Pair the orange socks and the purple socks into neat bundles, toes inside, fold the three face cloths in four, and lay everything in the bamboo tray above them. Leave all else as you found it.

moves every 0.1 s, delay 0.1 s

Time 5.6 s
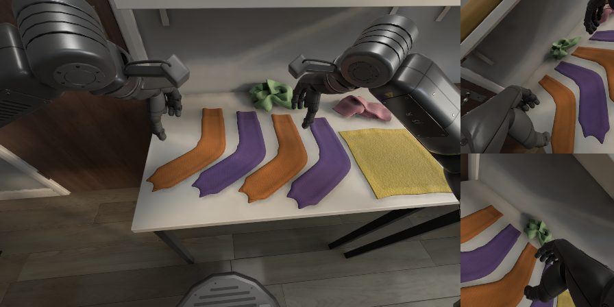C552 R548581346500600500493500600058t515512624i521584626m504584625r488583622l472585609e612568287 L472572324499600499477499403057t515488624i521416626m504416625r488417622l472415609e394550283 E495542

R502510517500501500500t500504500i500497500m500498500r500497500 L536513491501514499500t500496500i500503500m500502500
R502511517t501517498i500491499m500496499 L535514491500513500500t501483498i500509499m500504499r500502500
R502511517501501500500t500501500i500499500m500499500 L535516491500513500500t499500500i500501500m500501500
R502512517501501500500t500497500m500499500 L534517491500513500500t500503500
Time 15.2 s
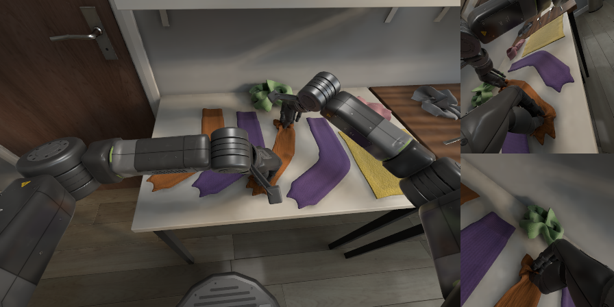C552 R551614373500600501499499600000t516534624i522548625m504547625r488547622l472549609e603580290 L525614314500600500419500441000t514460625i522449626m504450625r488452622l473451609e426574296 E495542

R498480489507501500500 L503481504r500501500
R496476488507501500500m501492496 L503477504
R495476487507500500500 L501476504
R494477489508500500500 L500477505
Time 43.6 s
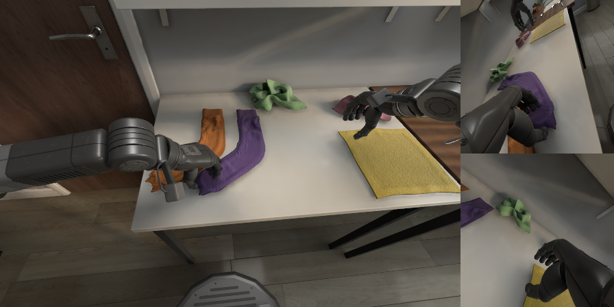C552 R588590344500600508498492600052t515513624i521580625m504580625r487581622l472583609e635555253 L485609311500600499419500441042t515481624i521425625m504425625r488425622l473422610e389564278 E495542

L503511502
L503513502
L502512501
L500509500
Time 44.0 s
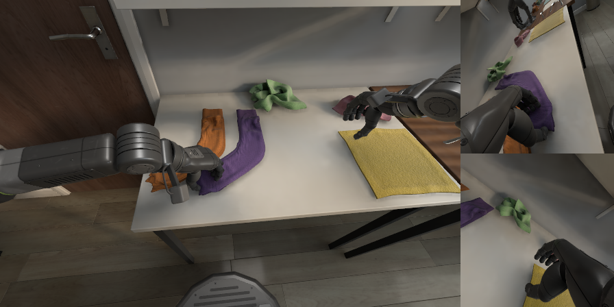C552 R588590344500600508498492600052t515513624i521580625m504580625r487581622l472583609e635555253 L487613312500600499419500441042t515481624i521425625m504425625r488425622l473422610e390566278 E495542

R499498499 L500507499
L499506499
L499504499m500498501
L498503499
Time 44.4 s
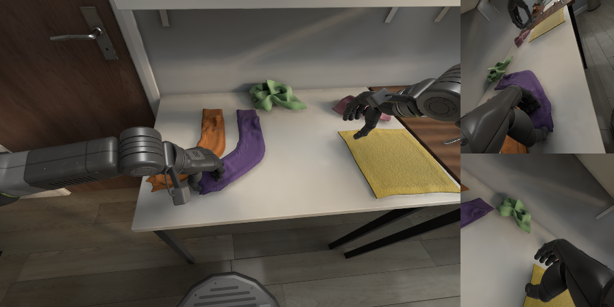C552 R588590345500600508498492600052t515513624i521580625m504580625r487581622l472583609e635555253 L487614313501600500419501441040t515481624i521426625m504427624r488425622l473422610e390567279 E495542

L498502498m500497502
Li501498501
Li501498501m501496501
Li501498501m501496501
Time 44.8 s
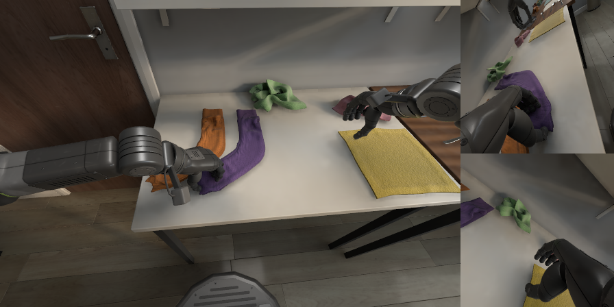C552 R588590345500600508498492600052t515513624i521580625m504580625r487581622l472583609e635555253 L487614313501600500419501441041t515481624i521426625m504426625r488425622l473422610e390567278 E495542

hold
L499503499
Lt500496501i500505500m499504501r500505500l500503500
L500502500t500496500i500506499m499504500
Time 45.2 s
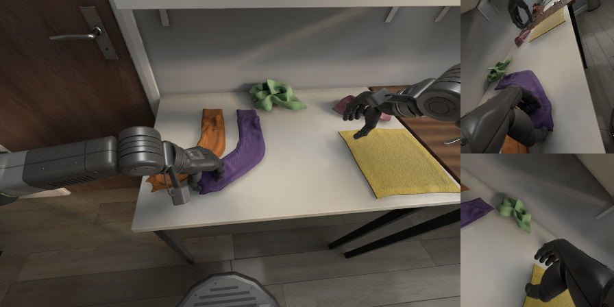C552 R588590345500600508498492600052t515513624i521580625m504580625r487581622l472583609e635555253 L487614313501600500419501441040t515481624i521426626m505426625r488426622l473423610e390567278 E495542

L501502500t500495500i500506500m499505500r500505500l500504500
L501502500t500495500i500506500m500505500r500505500l500504500
L500501500m500504500r500505500l500504500
L500502500t500496500i500506500m500504500r500505500l500504500
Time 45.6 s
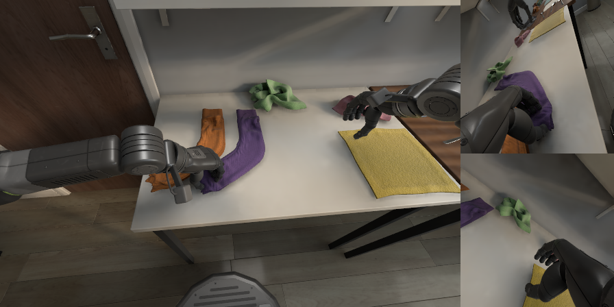C552 R588590345500600508498492600052t515513624i521580625m504580625r487581622l472583609e635555253 L488614313501600500419501441028t515475625i521432626m504432625r488433622l473428610e391567279 E495542

L501502500t500495500i500506500m500504501r500505500l500505500
L501502500t500495500i500506500m500504501r500505500l500505500
L501502500t500495500i500506500m500504501r500506500l500506500
L501502500t500496500i500507500m500505500r500506500l500506500
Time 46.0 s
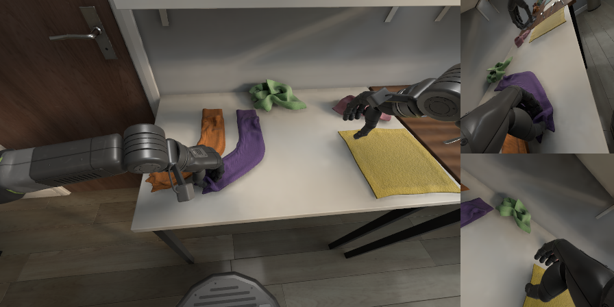C552 R588590345500600508498492600052t515513624i521580625m504580625r487581622l472583609e635555253 L489614314501600500419501441016t515470625i521439626m504438625r488439622l472434610e392567280 E495542

Lt500495500i500507500m500505500r500506500l500506500
L500502500t500495500i500507499m500505500r500506500l500506500
L500502500t499495500i500507499m500505500r500506500l500506500
L501502500t499495500i500507499m500505500r500506500l500506500
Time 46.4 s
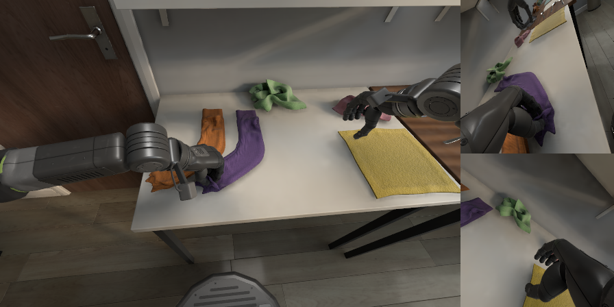C552 R588590345500600508498492600052t515513624i521580625m504580625r487581622l472583609e635555253 L490614314501600500419501441004t515464625i521446626m504445625r488446622l472442610e393567281 E495542

L501501500t500494499m500504500r500506500l500506500
L501502500t500493499i500506498m500504500r500505499l500506500
L501502500t500497499m500505500l501505499
Li499501500m500505500
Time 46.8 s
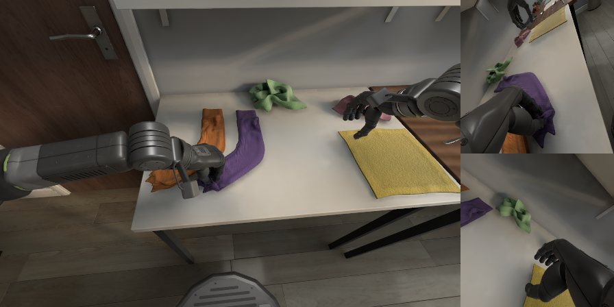C552 R588590345500600508498492600052t515513624i521580625m504580625r487581622l472583609e635555253 L490614315501600500419500441000t515465626i522450625m504449625r488453621l472449610e394567281 E495542

Lt501493498m500499500
Lt502482495i499506498m500501499
Lt503471489i499512495m501504497
Lt504465484i498516492m501507496
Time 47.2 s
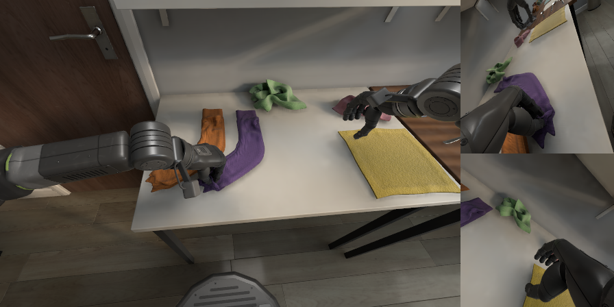C552 R588590345500600508498492600052t515513624i521580625m504580625r487581622l472583609e635555253 L491614315501600500419500441000t515463625i522449626m504450625r488453621l473451609e394567282 E495542

hold
Lm500508496
hold
L499501498
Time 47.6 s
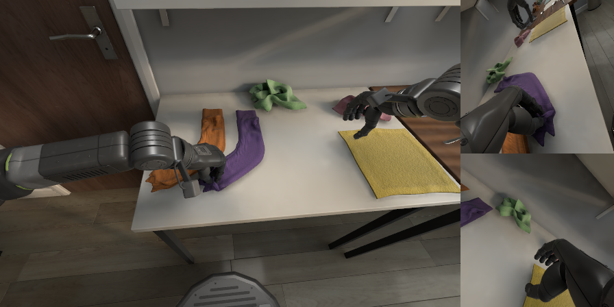C552 R588590345500600508498492600052t515513624i521580625m504580625r487581622l472583609e635555253 L491614315501600500419500441000t516461625i524449626m504450625r488453621l473451609e394567281 E495542

L500496500500500501500
L501491501
L503486503500499501500
L504484505499499501500t503469485
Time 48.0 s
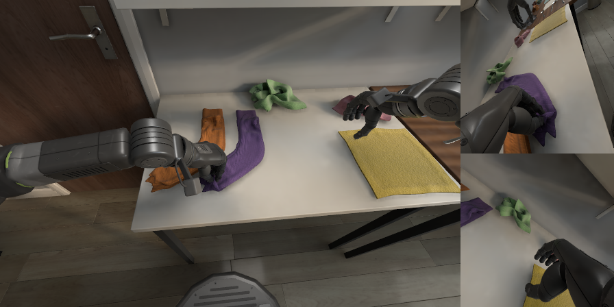C552 R588590344500600508498492600052t515513624i521580625m504580625r487581622l472583609e635555253 L491611316499600500420499441000t516460625i524448626m504450624r488453621l473451609e395566283 E495542

L505483506499498502500
L507483507499498502500
L508484508499498503500
L510486509498498503500
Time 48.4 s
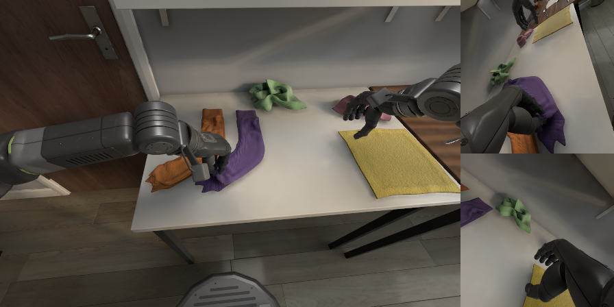C552 R588590344500600508498492600052t515513624i521580625m504580625r487581622l472583609e635555253 L494605319497600498421496439000t516460625i524448626m504450624r488453621l473451609e399562287 E495542

L512487510497496504500
L514488511496494504500
L517488512496492505500
L519490513495491505500
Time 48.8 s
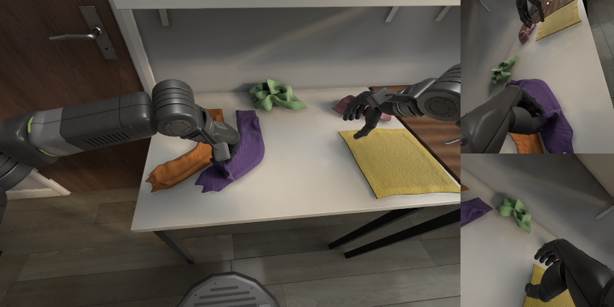C552 R588590344500600508498492600052t515513624i521580625m504580625r487581622l472583609e635555253 L499601323491599492426488434000t516460625i524448626m504450624r488453621l473451609e409558292 E495542

L519492515495491506500
L517495516494491506500
L514498517495491506500
L512501517494491505500e530492509
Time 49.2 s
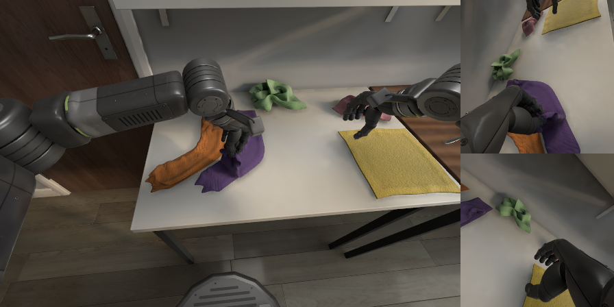C552 R587590344500600508498492600052t515513624i521580625m504580625r487581622l472583609e634555253 L506599329485597483436477426000t516460625i524448626m504450625r488453621l473451609e422554298 E495542

L510504518494491505500
L508506518493491505500
L508508517494492505500
L507509516494493504500
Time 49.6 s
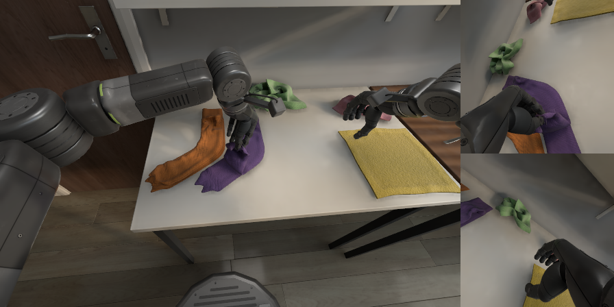C552 R587589344500600508498492600052t515513624i521580625m504580625r487581622l472583609e634555253 L510601336481594472447466422000t515460625i524448626m504450625r488453621l473451609e433552300 E495542

L506510513496494503500
L505511511497495502500
L504511509498497502500
L504512508498497501500
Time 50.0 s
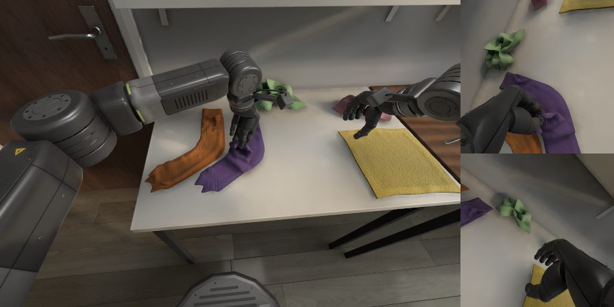C552 R587589344500600508498492600052t515513624i521580625m504580625r487581622l472583609e634555253 L512605341479591465454460421000t515460625i524448626m504450625r488453621l473451609e441554301 E495542

L504512507498498501500
L502511505499498501500
L501506503
L499502501500499500500
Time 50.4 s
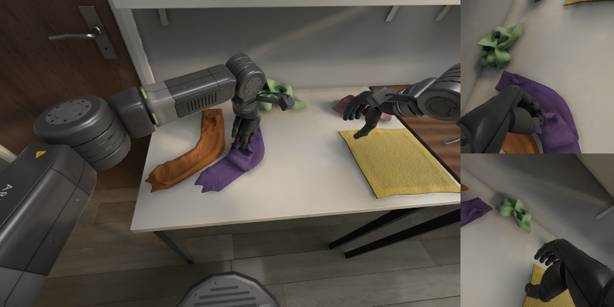C552 R587590344500600508498492600052t515513624i521580625m504580625r487581622l472583609e634555253 L513610343479590463457457421000t515460625i524448626m504450625r488453621l473451609e445556301 E495542

hold
hold
L500498500503500498500
L502497502506500497500t502480491i496510496m501501499r499495501l498495501
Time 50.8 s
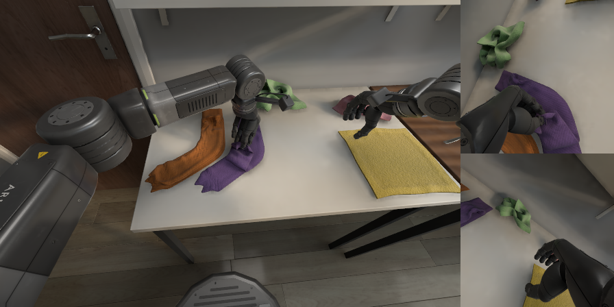C552 R587589344500600508498492600052t515513624i521580625m504580625r487581622l472583609e634555253 L513610344480591464457458420000t515460625i524448626m504450625r488453621l473451609e444556301 E495542

L502496503507501496500t500499497i497495499m500490500r500490501l498486501
L502496504507501496500t500514500i498486500m500483501r499478502l499483501
L502496505507500495500t501517501i499485500m500485500r500483501l501484500
L502497505507500495500t501516501i499487499m500489500r501491499
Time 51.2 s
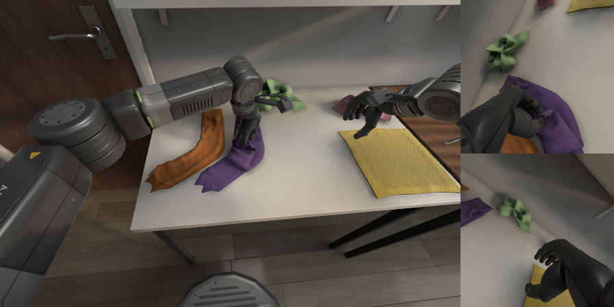C552 R587589344500600508498492600052t515513624i521580625m504580625r487581622l472583609e634555253 L515609346485595473454468417018t515469624i521437626m504435625r487434623l471434610e441557301 E495542

L501497506507500496500t500506500i500494499m500496500r501497498e493498499
L502497506507500496500i500499500
L502497507507500496500
L502497507507500496500
